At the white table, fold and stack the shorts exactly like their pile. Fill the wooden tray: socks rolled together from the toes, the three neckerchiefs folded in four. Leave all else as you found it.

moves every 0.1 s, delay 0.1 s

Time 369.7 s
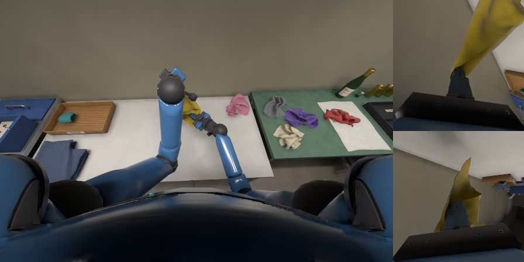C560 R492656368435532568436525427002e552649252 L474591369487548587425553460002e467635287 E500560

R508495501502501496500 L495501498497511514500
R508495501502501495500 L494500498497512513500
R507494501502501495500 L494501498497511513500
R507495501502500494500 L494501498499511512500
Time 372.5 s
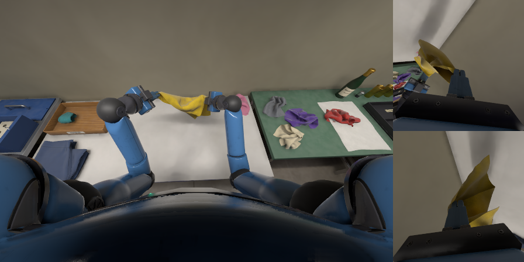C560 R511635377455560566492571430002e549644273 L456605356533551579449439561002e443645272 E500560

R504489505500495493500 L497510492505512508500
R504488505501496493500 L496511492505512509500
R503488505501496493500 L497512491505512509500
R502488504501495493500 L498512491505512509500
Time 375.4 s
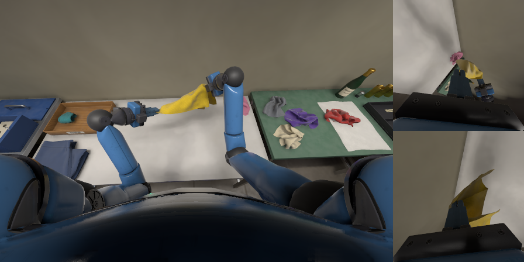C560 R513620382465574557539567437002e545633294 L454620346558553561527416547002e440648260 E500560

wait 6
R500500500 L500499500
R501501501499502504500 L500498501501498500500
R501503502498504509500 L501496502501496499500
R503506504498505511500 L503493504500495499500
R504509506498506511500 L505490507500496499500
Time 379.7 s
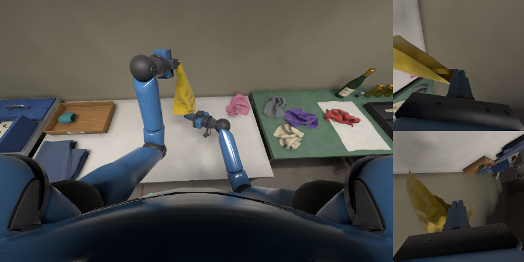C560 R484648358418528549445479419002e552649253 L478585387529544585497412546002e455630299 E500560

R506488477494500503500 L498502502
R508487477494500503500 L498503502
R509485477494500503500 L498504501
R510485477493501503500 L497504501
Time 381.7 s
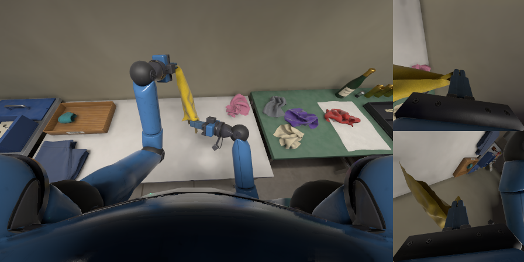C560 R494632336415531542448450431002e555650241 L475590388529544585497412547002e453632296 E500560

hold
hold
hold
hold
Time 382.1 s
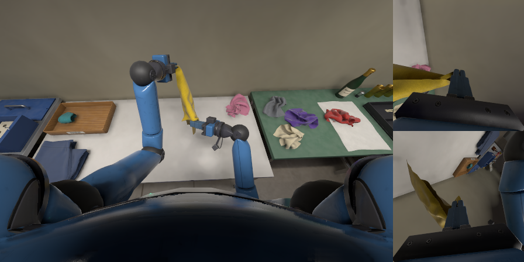C560 R494632336415531542448450431002e555650241 L475590388529544585497412547002e453632296 E500560

hold
hold
hold
hold
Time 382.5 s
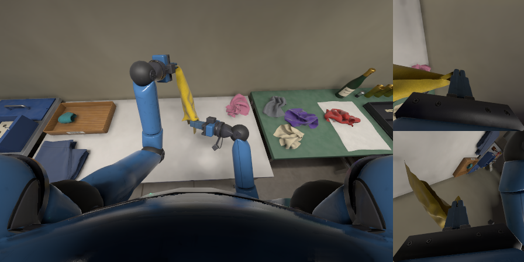C560 R494632336415531542448450431002e555650241 L475590388529544585497412547002e453632296 E500560

hold
hold
hold
hold
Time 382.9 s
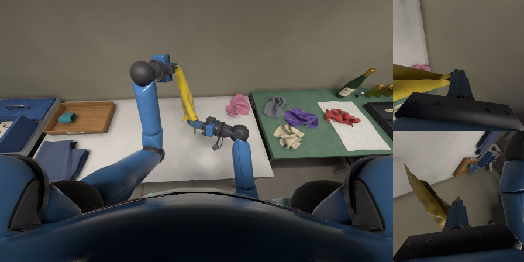C560 R494632336415531542448450431002e555650241 L475590388529544585497412547002e453632296 E500560

hold
hold
R482501493 L481498494
R469501489 L469498490
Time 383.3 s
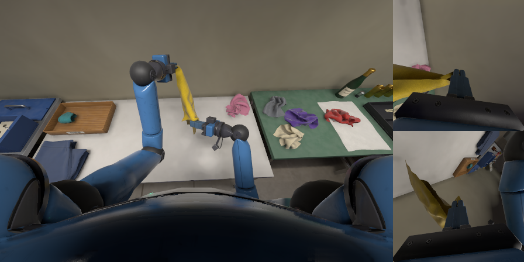C560 R491632335415531542448450431002e554650240 L472590386529544585497412547002e451633296 E500560

R492500496 L492499498
R525500508 L523499509
R543500515 L542499516
R541501514 L542499515
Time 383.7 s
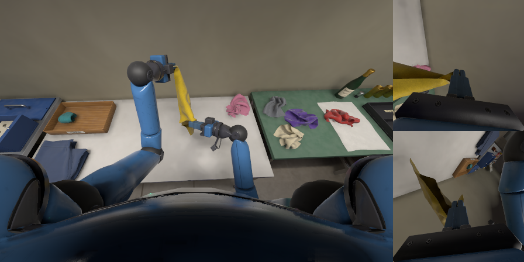C560 R497632337415531542447450431002e556650242 L478590389529544585497412547002e456632297 E500560

R509501503 L510499504
R473500490 L473499491
R454499482 L452498484
R457499483 L455498484
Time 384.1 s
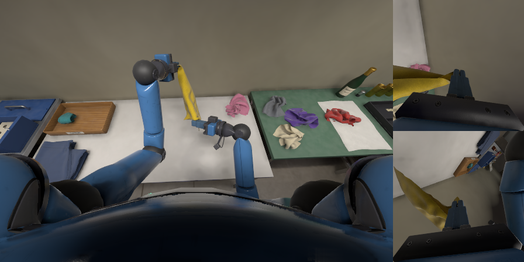C561 R491632335415531542448450431002e554650240 L473590387529544585497412547002e451633295 E500560

R490500495 L489499496
R526500508 L526500510
R542501514 L542500516
R535501512 L536499513
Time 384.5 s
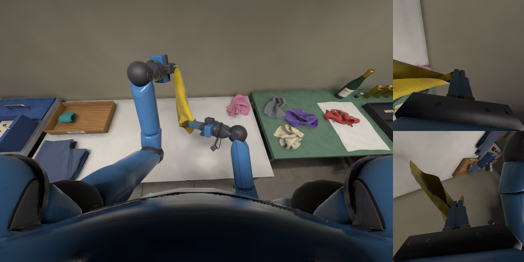C560 R496632337415531542447450431002e555650241 L478590389529544585497412547002e455632297 E500560

R506500502 L506499502
R479499492 L477499493
R476499490 L475498491
L487499496
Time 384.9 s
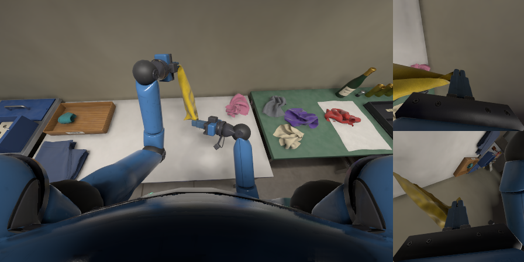C561 R494632336415531542448450431002e554650241 L476590388529544585497412547002e454632296 E500560

hold
L503500502
hold
hold
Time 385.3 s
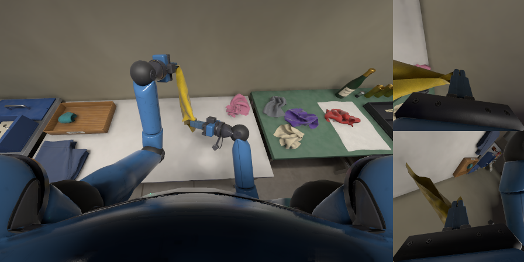C561 R494632336415531542448450431002e554650240 L475590388529544585497412547002e453632296 E500560

hold
hold
hold
hold
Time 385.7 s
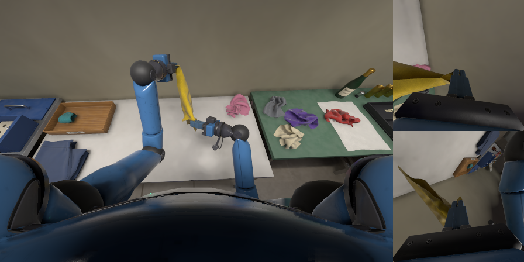C560 R494632336415531542447450431002e555650241 L476590388529544585497412547002e454632297 E500560

hold
hold
hold
hold
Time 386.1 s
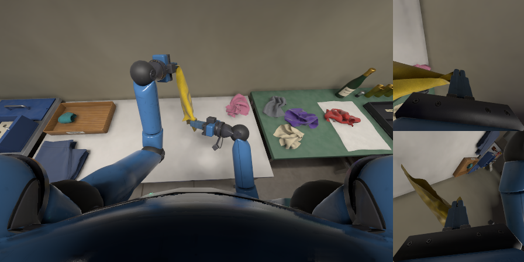C560 R494632336415531542448450431002e554650241 L476590388529544585497412547002e453632296 E500560

hold
hold
hold
hold
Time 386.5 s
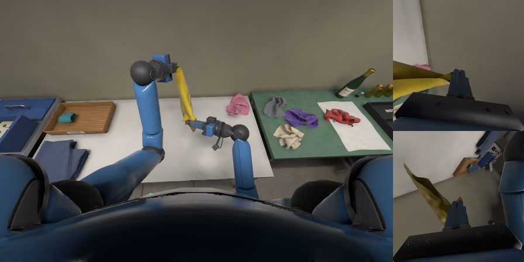C560 R494632336415531542448450431002e555650241 L476590388529544585497412547002e454632296 E500560

hold
hold
hold
hold
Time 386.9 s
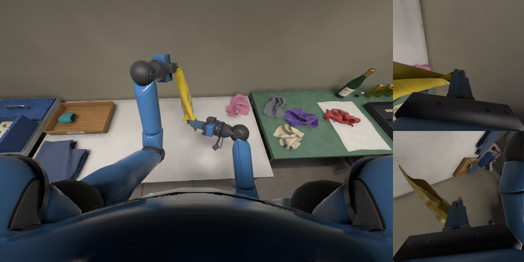C560 R494632336415531542448450431002e555650241 L476590388529544585497412547002e453632296 E500560

hold
hold
hold
hold
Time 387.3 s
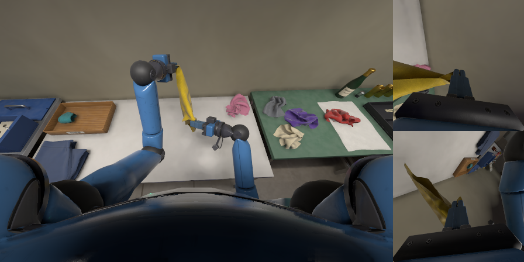C560 R494632336415531542448450431002e555650241 L476590388529544585497412547002e453632296 E500560

hold
hold
hold
hold
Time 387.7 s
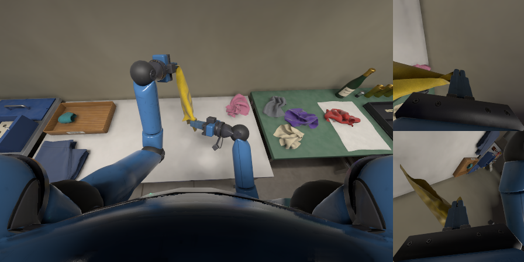C560 R494632336415531542448450431002e555650241 L476590388529544585497412547002e453632296 E500560

hold
hold
hold
hold
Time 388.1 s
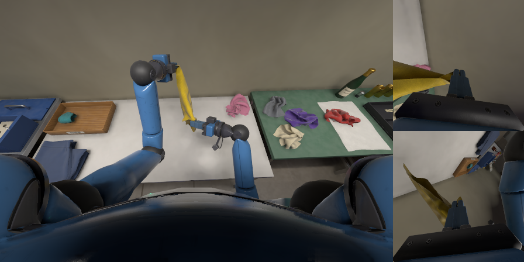C560 R494632336415531542448450431002e555650241 L476590388529544585497412547002e453632296 E500560

hold
hold
hold
hold
hold
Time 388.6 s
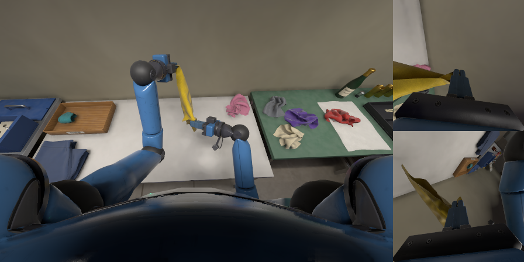C560 R494632336415531542448450431002e555650241 L476590388529544585497412547002e453632296 E500560

R499502502502500499500 L500497501501496500500
R499504506505500498500 L501495501501493500500
R499507511506499498500 L503493502500492500500
R500509517506499498500 L506491502500491500500
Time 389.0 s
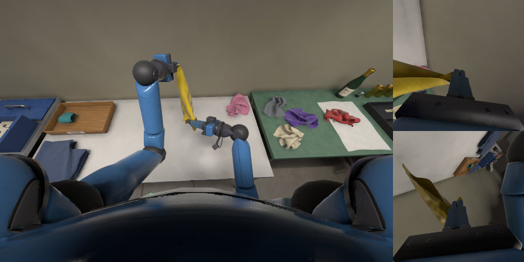C560 R494634338415531544447454429002e555650242 L476589388523544587494412546002e457631297 E500560

R500511523506500497500 L509489502500491500500
R499512528505500497500 L511488502501492500500
R499512532505499498500 L512488501500492500500
R499512534506499498500 L513489501500491500500
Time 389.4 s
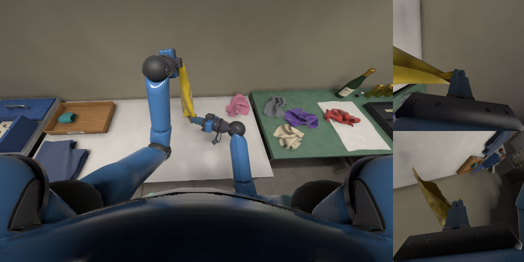C560 R494639349416530545446462425002e553649250 L480584389512544589488412545002e464628300 E500560

R499511535506500497500 L515490500500491500500
R500509535506500497500 L516491500500492500500
R501507533506500498500 L515493500500492500500
R501506531506500498500 L515494500500492500500
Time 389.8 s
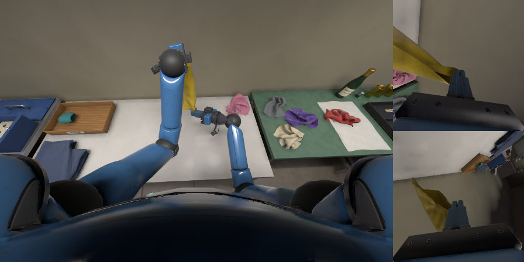C560 R494643364416529547446470421002e552647262 L487580389501544590482412543002e472624301 E500560

R501504526505500497500 L514496500500492500500
R502502522505500498500 L513497501500492500500
R503501518504500499500 L512499501501490500500
R504500516503499499500 L512498501501487500500
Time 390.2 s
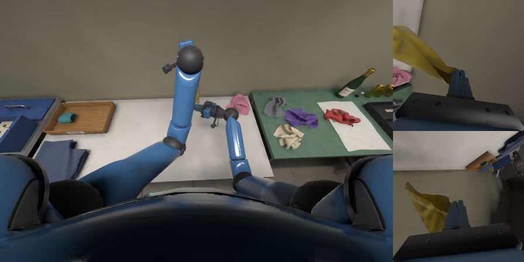C560 R495645376417527548446478419002e552645270 L493579390489544589477412541002e480621301 E500560

R506499515 L513498501501486500500
R507500514501499500500 L514498502501486501500
R507500513502499500500 L514499502501486501500
R507499512502499500500 L513499501501487500500
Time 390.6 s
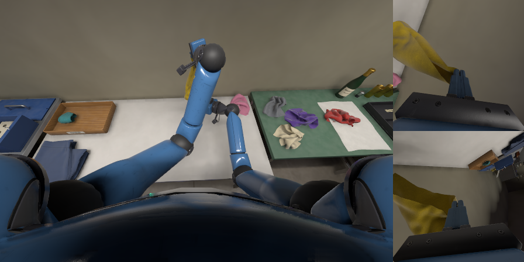C560 R497645382416527547447481417002e552643276 L499578391470543585470411534002e489615301 E500560

R506498510 L512498501501487500500
R504498508501499500500 L510498501501486500500
R502498506502499500500 L509499500501486500500
R500498504502499500500 L508499500501488500500
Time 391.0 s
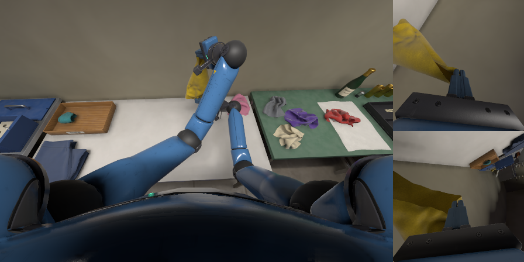C560 R499645387415525547449482416002e553641280 L504578391453541578464410526002e496608301 E500560

R496498500502499500500 L506498500500493500500
R493497495 L505498500
R491496490501499499500 L505499499
R489495486501498499500 L505499499
